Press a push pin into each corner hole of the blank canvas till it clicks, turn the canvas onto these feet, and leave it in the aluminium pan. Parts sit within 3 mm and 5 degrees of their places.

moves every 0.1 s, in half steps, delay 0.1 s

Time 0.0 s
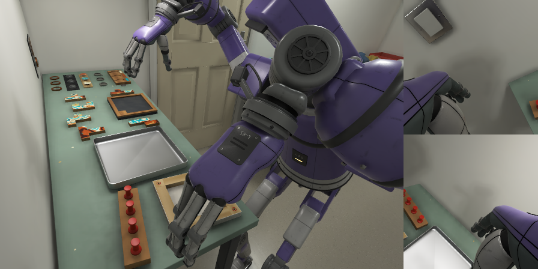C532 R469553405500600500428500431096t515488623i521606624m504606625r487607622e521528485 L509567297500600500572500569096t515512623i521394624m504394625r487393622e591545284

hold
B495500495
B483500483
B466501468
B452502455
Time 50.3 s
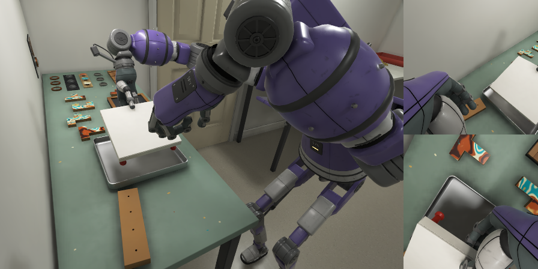C532 R453586407550533420482594528012t516533623i524560625m507560625r490543556e503556467 L497555337515585550596475514044t515483624i524424626m506424625r490460566e577546318

hold
R501508499501502501500
R503520500503502503500
R504538499506502506500
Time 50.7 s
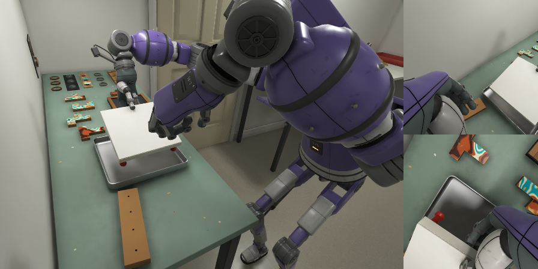C532 R453587407549534420482594529012t516533623i524560625m507560625r490543556e503557468 L497555337515585550596475514044t515483624i524424626m506424625r490460566e577546318

R504550499506504508500
R503544497
R500532500
R500514500500500500500
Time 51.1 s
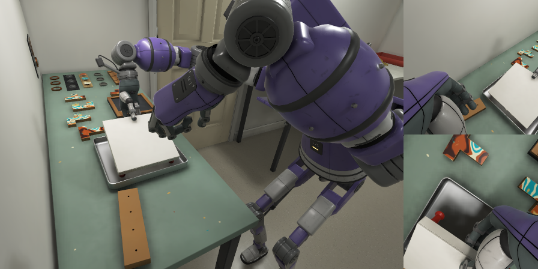C532 R454596407546538420479592532012t516533624i524560625m507560625r490543556e504560472 L497555337515585550596475514044t515483624i524424626m506424625r490460566e577546318

R500504500
hold
hold
R499506504t501514496i499493498m499492497
R497510506t501500500i500499500m500499500
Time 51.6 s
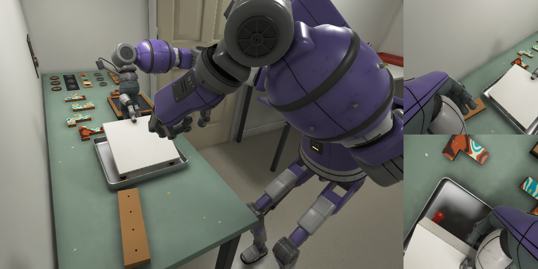C532 R454597407546539420478592532012t516533624i524560625m507560625r490543556e504561473 L497555337515585550596475514044t515483624i524424626m506424625r490460566e577546318

R496514507501500501500t500499500i500501500m500501500
R496512504504500501500t500499500i500502500m500502500
R499510504507500501500t500499500i500502500m500502500
R499508501509498503500t500498500i500502500m500502500e499490493
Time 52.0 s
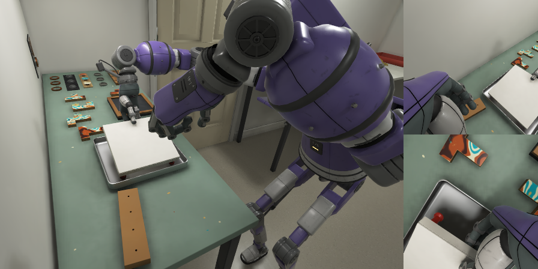C532 R453600408546540420478592533017t516531624i524562626m507562625r490543556e504561473 L497555337515585550596475514044t515483624i524424626m506424625r490460566e577546318

R500508500513498507500t500492500i500509500m500509500r500499504
R500506497518500510500t499487500i500515499m499516499r500499505
R503506494521500513500t499483500i500520499m499522498r500499505
R506508491526498514500t499483500i499522498m499524497r500499505
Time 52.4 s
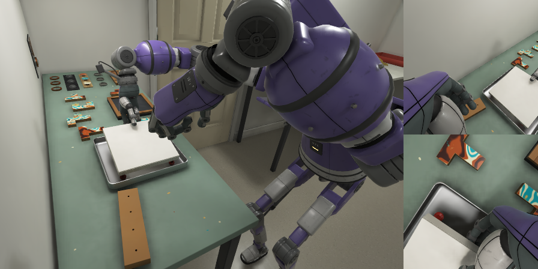C532 R453602408544549425474587542033t516524624i524572626m507572625r490542559e504559472 L497555337516585550596475514044t515483624i524424626m506424625r490460566e577546318

R507514490530498518500t500488500i499517498m500512499r500499505
R507516487534500520500i499511499m500501501
R507520490531500520500i499504500m500495502
R506522491530500518500i500497501
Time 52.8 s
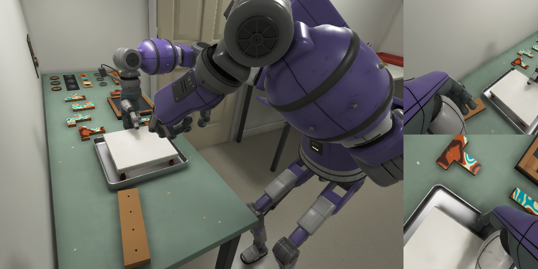C532 R454606407537570439463571560071t515507624i523596624m506591624r490540566e504555469 L497555337515585550596475514044t515483624i524424626m506424625r490460566e577546318

R503522494526500514500i501492502m500496501
R501518496521500513500i501492501
R501512499513500507500i500494501m500499500e500490489
Rm500501500
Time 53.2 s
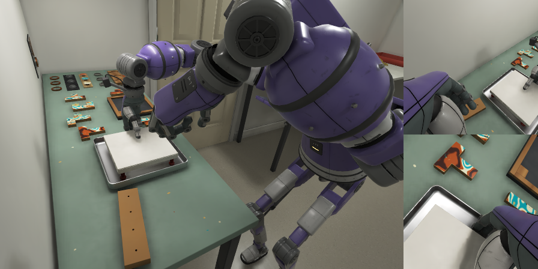C532 R454610406529583452456556571066t515506624i524589625m506586626r490540566e504554466 L497555337516585550596475514044t515483624i524424626m506424625r490460566e577546318

Ri500499500
R500500500
hold
R496498504501500501500
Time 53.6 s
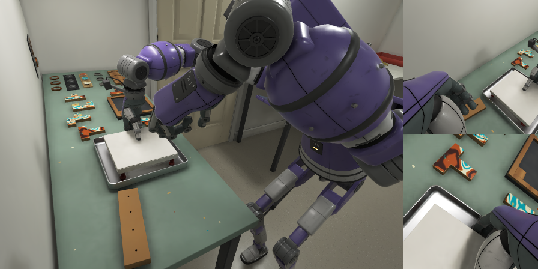C532 R454611406529584453457555571066t515507624i524587625m506587626r490540566e504553465 L497555337515585550596475514044t515483624i524424626m506424625r490460566e577546318

R493496510503500503500
R490490516
R487480521501500501500
R486466523
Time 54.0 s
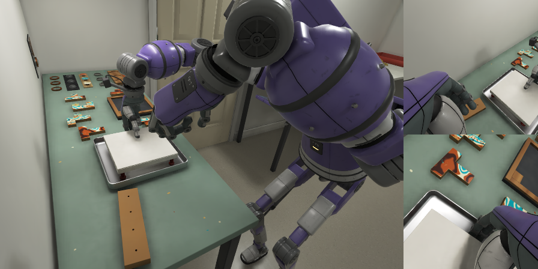C532 R452608409528585454456553572066t515507624i524587625m506587626r490540566e504553466 L497555337515585550596475514044t515483624i524424626m506424625r490460566e577546318

R485452524
R483436528
R480424534
R479424535
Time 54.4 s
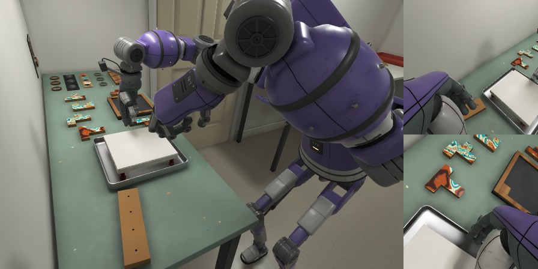C532 R449596415528585454456553572066t515507624i524587625m506587626r490540566e505549467 L497555337515585550596475514044t515483624i524424626m506424625r490460566e577546318

R479430533e506468486
R483446526
R490464516
R496486507
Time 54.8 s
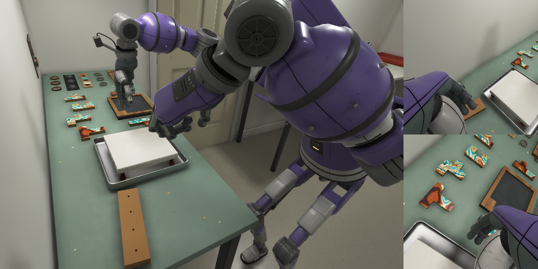C532 R445584421528585454456553572066t515507624i524587625m506587626r490540566e506544465 L497555337515585550596475514044t515483624i524424626m506424625r490460566e577546318

hold
hold
hold
hold
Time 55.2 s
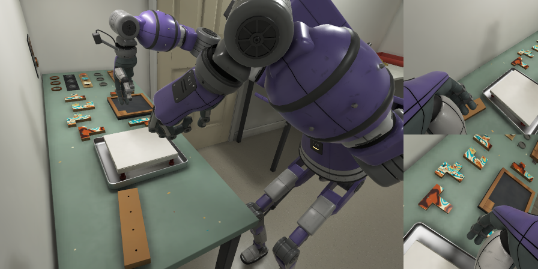C532 R445584421528585455456553572066t515507624i524587625m506587626r490540566e506544464 L497555337515585550596475514044t515483624i524424626m506424625r490460566e577546318

hold
hold
hold
hold
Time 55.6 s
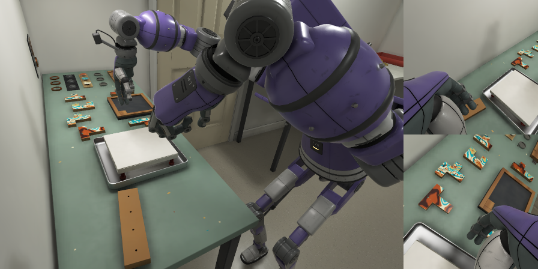C532 R445584421528585455456553572066t515507624i524587625m506587626r490540566e506544464 L497555337515585550596475514044t515483624i524424626m506424625r490460566e577546318

done
